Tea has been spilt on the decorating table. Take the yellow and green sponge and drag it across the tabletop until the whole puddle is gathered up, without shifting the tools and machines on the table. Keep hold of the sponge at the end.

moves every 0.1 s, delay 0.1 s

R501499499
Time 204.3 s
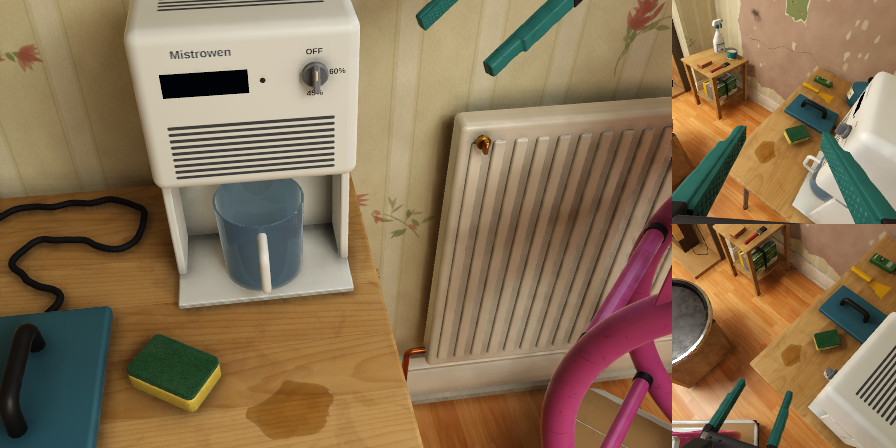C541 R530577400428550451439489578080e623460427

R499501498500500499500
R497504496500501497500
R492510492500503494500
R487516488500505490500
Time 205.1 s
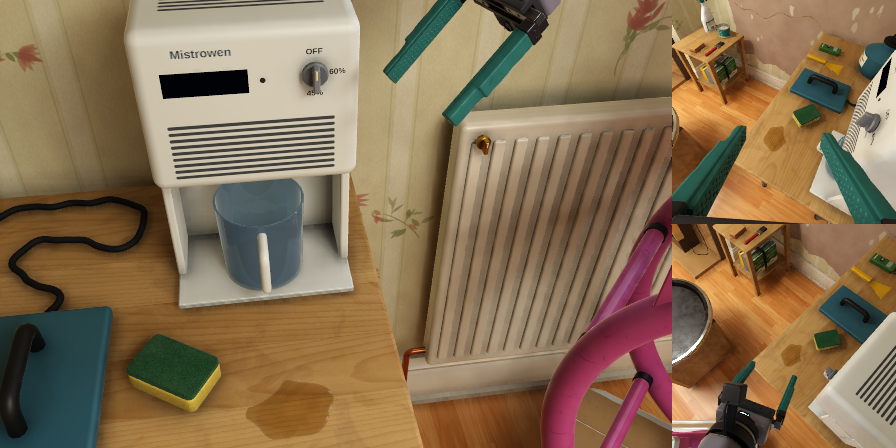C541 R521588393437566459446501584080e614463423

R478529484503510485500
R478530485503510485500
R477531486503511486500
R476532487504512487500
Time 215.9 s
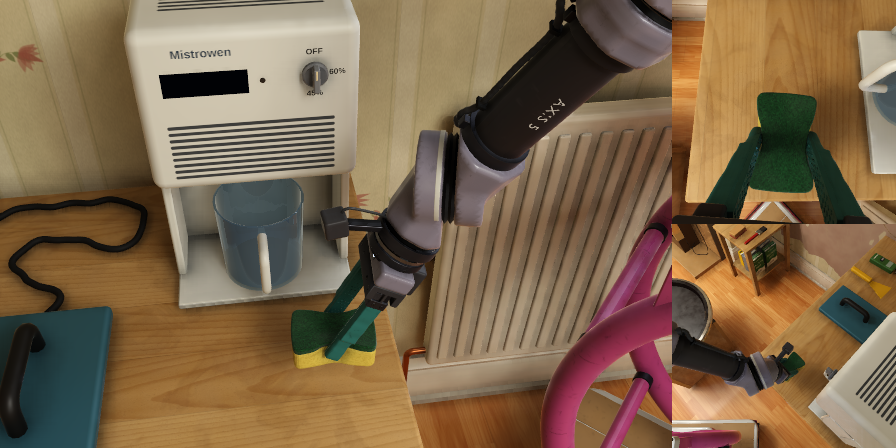C541 R501660381454589496493501600045e577522359

hold
hold
hold
hold
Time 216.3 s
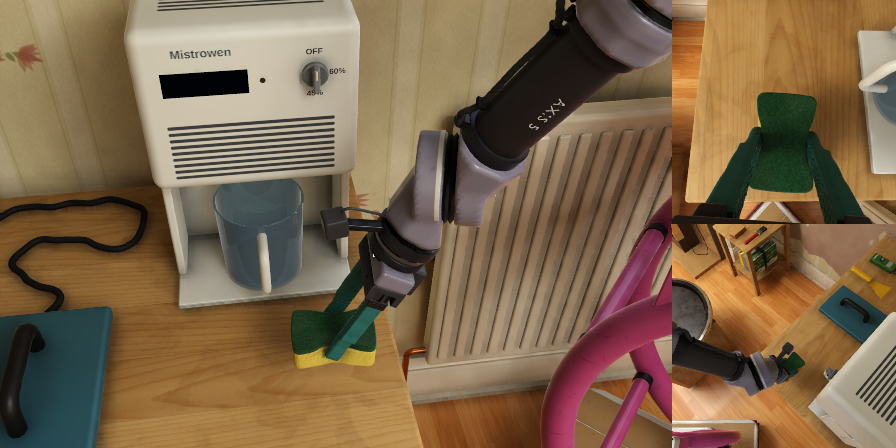C541 R501660381454589496493501600045e577522359

done
